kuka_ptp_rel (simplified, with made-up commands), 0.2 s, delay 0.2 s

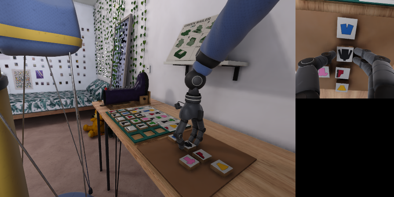R joints 70 71 -113 118 -54 -24 139, 467 -462 775, 0 0 -100, 99 -16 0, 52, tips 0 -38 176, 15 37 178, -15 37 178. Torso joints 851. Camera -17 -719 1083, 66 71 -23, 74 -68 4

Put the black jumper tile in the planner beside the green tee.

GRIP(52.0)
